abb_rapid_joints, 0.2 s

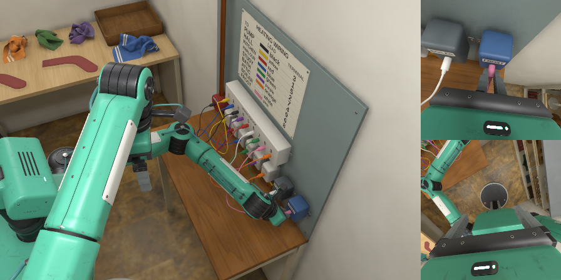R joints 160 13 -103 79 -23 107 -111, 348 5 1533, 0 0 -100, 0 -100 0, 110. L joints 77 25 -90 80 38 -72 81, 791 146 955, 63 18 -75, 27 -96 0, 14. Torso joints 688. Base. Camera 417 -467 2110, 10 66 -74, 99 -16 -1
T_ROB_R: MoveAbsJ [160.1,12.6,-103.3,79.3,-23.4,106.9,-111.2], vmax, fine, tool0;
T_ROB_R: g_MoveTo 110.0;
T_ROB_L: MoveAbsJ [77.2,24.9,-90.0,79.9,38.4,-72.2,80.7], vmax, fine, tool0;
T_ROB_L: g_MoveTo 13.5;
Set_torso [688.4];
Set_base [0.0,0.0,0.0];

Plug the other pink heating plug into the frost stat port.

T_ROB_L: MoveAbsJ [77.2,24.8,-90.0,79.7,38.6,-72.2,80.6], vmax, fine, tool0;
T_ROB_L: g_MoveTo 0.5;
Set_base [0.2,0.0,0.0];
